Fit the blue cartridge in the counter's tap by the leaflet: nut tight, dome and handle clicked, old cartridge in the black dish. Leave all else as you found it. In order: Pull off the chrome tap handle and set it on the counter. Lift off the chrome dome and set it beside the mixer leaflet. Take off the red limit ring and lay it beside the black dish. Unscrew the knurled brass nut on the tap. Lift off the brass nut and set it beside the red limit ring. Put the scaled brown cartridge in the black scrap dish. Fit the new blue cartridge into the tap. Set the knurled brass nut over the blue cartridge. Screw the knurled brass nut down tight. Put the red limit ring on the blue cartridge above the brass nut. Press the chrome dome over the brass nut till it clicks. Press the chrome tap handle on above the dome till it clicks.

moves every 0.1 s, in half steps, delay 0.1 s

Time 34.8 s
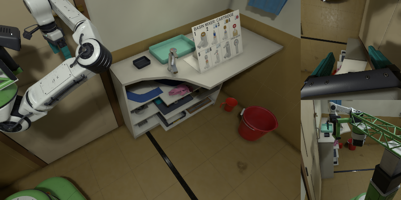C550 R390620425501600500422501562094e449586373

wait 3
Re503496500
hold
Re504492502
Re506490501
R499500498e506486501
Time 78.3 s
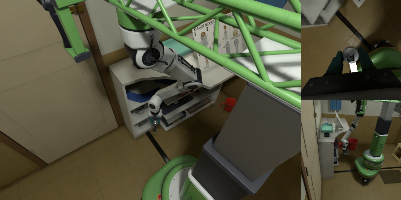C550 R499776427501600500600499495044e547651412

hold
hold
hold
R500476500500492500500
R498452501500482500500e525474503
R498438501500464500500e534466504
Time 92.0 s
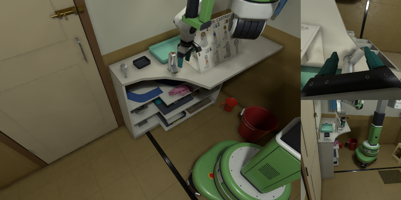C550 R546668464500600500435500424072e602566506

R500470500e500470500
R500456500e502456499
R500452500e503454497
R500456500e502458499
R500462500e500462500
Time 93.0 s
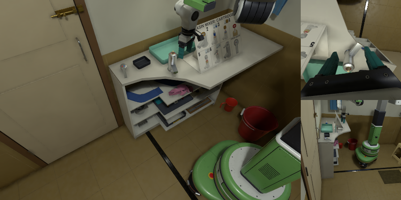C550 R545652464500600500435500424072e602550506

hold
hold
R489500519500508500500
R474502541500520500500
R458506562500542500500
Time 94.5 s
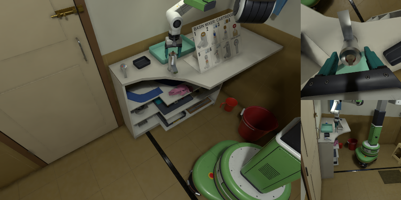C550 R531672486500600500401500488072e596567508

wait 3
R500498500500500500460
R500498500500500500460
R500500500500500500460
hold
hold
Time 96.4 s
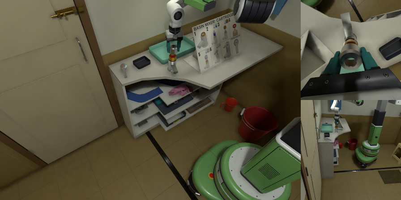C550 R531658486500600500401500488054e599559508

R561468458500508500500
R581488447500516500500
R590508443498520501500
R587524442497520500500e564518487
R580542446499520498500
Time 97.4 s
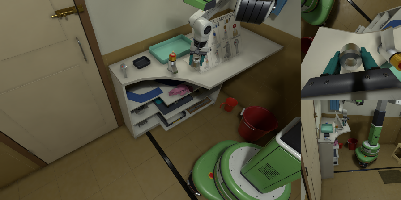C550 R565672464500600500402500518054e624567502

R506588495500506500500e504580489
R502582499
R500564500
R500542500
R500520500
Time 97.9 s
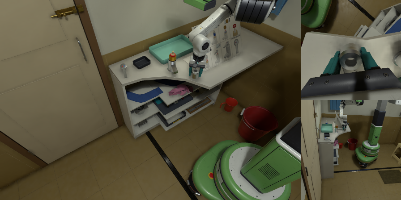C550 R567693463500600500403500522054e624586500

R500506500
hold
hold
R500500500500502500512
hold
R500500500500500500500
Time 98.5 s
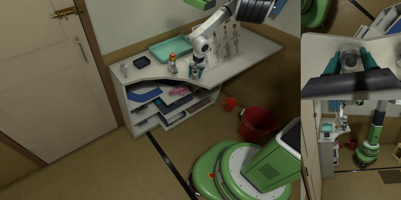C550 R567695464500600500403500523054e623588500

hold
hold
hold
R500486500
R500464500
R500438500
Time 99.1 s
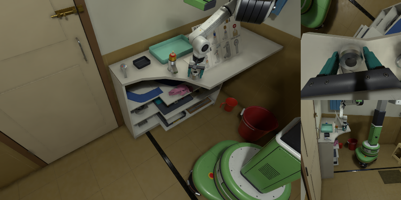C550 R567694464500600500403500523066e623587500

R498416501500498500500
R494404505500494500500
R485402510500488500500
R471406518500482500500
R456414528500480500500e473418509
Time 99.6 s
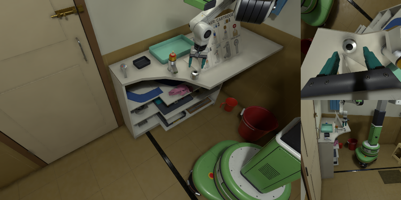C550 R565673465500600500402500518066e623569503

R441428538500480500500e465436508
R430444547500480500500
R419462553500480500500
R416478555500480500500
R418492554500480500500
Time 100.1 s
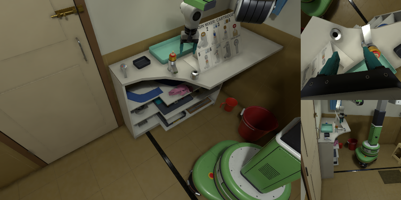C550 R549655475500600500400500500066e612553505

R422504550500484503500
R441526538500490503500
R466554522
R485564510
R495554504
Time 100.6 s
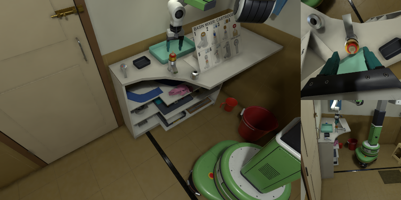C550 R531660486500600499401500488066e599559508

R500534500
R502516499
hold
hold
hold
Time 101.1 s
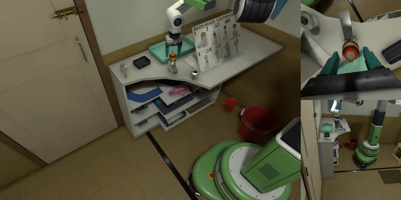C550 R531668486499600500401499488066e597565508

R500498500500500500463
hold
hold
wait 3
R500500500
hold
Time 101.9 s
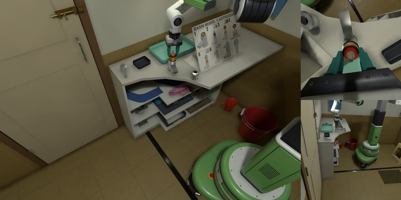C550 R531668486499600500401499488038e597565508

hold
hold
R500490500500500500495
R500472500
R497452500
R492438499
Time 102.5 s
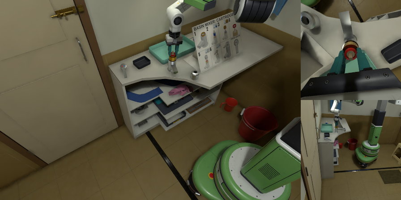C550 R531666486500600500401500488033e598563508

R472442494500504500500
R444462488500508500500
R418482484500512500500
R404494483499518498500
R395502482500522500500
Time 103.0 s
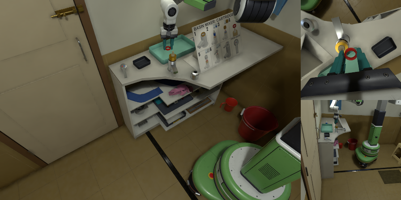C550 R520654484500600500400500493033e589557508

R395508482500524500500
R402520481500524500500
R409532483501522502500
R419550486501522502500
R432564488501522502500
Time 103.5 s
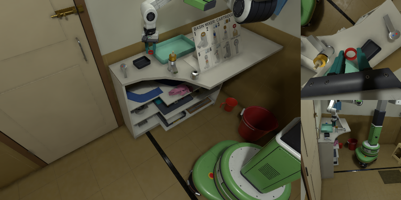C550 R493658479500600500401500515033e564565504

R450576492500520500500
R465582495500518500500
R477586498501516502500
R489588499501510502500
R496584498501506502500
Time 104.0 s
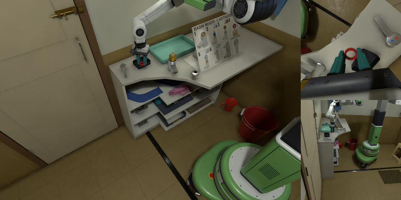C550 R480678477500600500405501532033e550580498

R499576498
R502558499
R501536502
R501518502
hold
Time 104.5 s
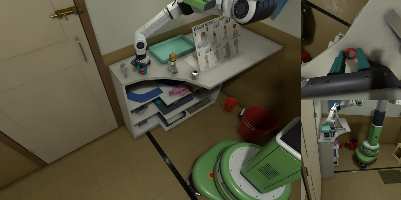C550 R480696477500600500406500535033e547592493

hold
R500500500
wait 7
R500500500500500500530
hold
hold
hold
hold
hold
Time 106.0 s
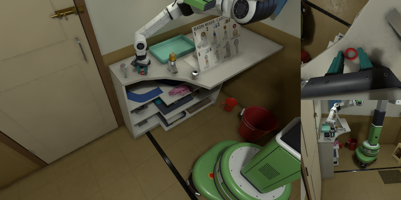C550 R480697477500600500406500535045e547593493

hold
hold
hold
R500482500
R502458499
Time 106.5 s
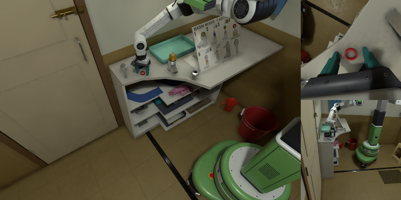C550 R480696477500600500406500535063e547593493

R506430501
R513408503
R524396504500502500500
R538396505499508498500
R543412506499530498500
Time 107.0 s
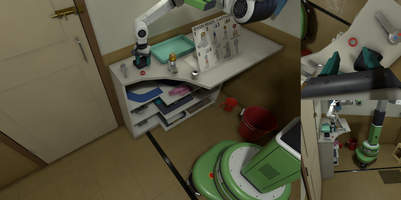C550 R483675478499600500407499536063e552579499

R545434508499560498500
R542454507499580498500
R539466507500588500500
R538474505500590500500
R538478505499590498500
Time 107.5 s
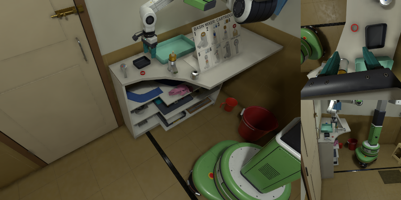C550 R495660480500600501445499584063e564566504

R539480507499590498500
R539482507499590498500
R542486507500590500500
R542488507500590500500
R542490507499588498500
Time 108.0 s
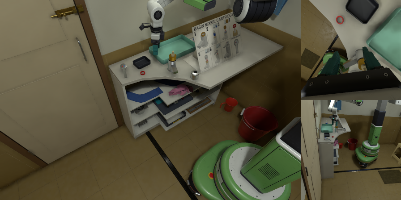C550 R505655482500600500525500597063e573559506

R542492507499588498500
R543494509500590500500
R543496506500590500500
R543498506499590498500
R543500509499590498500
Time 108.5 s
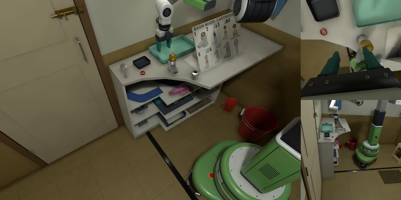C550 R517654484500600500588500547063e584555507

R545500508500590500500
R543502506500590500500
R541514506499588498500
R539530507499588498500
R529552505500570500500
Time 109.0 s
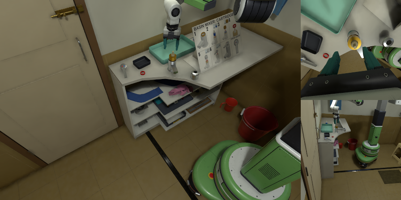C550 R528656486500600500594500467063e594553507

R514574501500544500500
R503576500500520500500
R500562500500506500500
R500538500
R500516500
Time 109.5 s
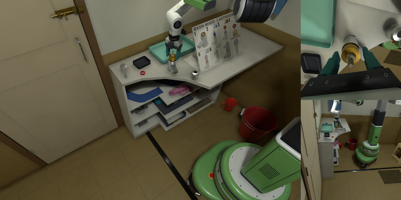C550 R531673486500600500581500441063e595565508

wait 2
R500498500500500500460
R500498500500500500460
R500500500500500500460
hold
R499500498500500500460
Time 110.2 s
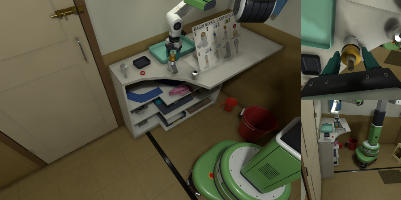C550 R531674487500600500581500441054e594567508

R499498498500500500460
R499498498500500500490
R499498498500500500490
R500498500500490500490
R500498500500452500500
R500498500500412500500
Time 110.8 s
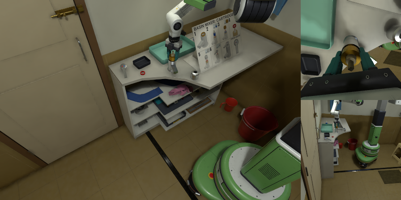C550 R531674487500600500582500443047e594567508

R499498498500394500500
R499498498501390502500
R500498497501390502500
R502498499501392502500
R502498499501392502500
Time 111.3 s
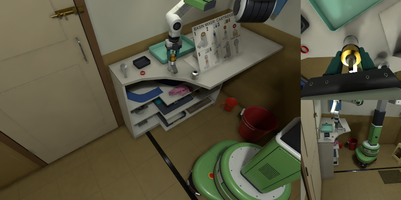C550 R531674487501600500595500531047e591564508

R502498499501390502500
R502498499501390502500
R502498499500390503500e510510500
R502498499500390503500
R502498499500390503500
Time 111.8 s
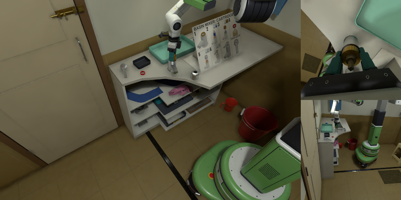C550 R531674486501600500525500597047e589562508

R503498500500392500500
R503498500500392500500
R503498500500390500500e513514500
R501498502501390502500
R501498502501392502500
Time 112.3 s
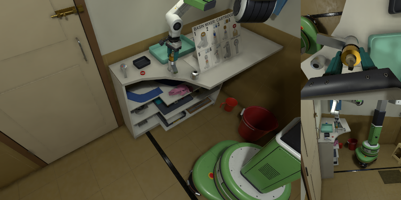C550 R531674486500600500431500573047e590562508

R501498502501392502500
R501498502501390502500
R501498502501390502500e503500500
R500498503501390502500e517512502
R500498503500390503500
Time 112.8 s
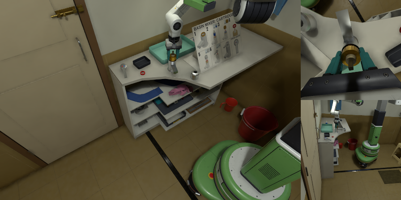C550 R531674486501600500402501481047e589561508

R500498503500392503500
R498498501500402503500
R498498501500440503500
R498498501500478503500
hold
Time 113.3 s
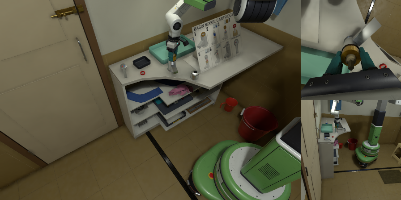C550 R531674486501600500450501413047e588561508

hold
R498498501500500503510
hold
hold
hold
hold
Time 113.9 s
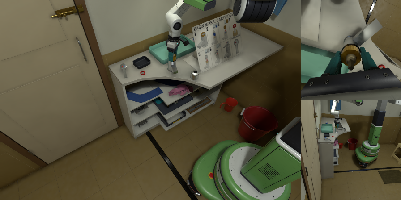C550 R531674487501600500452501412056e588560508

hold
R499500498498512501500
R500500500500550500500
R500500500500588500500
R502500499499606498500
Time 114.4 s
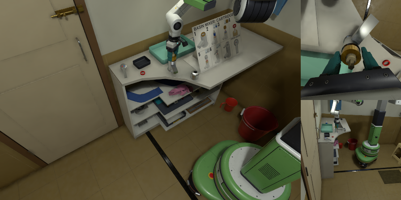C550 R531674487500600500432500427057e589561508

R502500499499608498500
R500498500500608500500
R499498498500610500500
R500500500500610500500e518518501
R500500500500608500500
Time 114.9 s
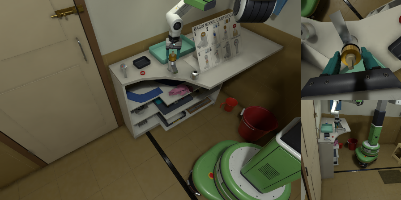C550 R531674486500600500402500518057e592564508

R500498500500608500500
R499500498500610500500
R500500500500610500500
R502500499500608500500
R502498499499608498500
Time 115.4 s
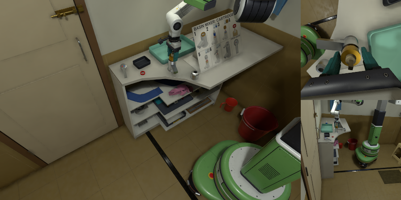C550 R531674486500600500463500593057e596569508

R500498500499610498500
R500500500500610500500
R499500498500608500500
R500500500500608500500
R500500500500610500500
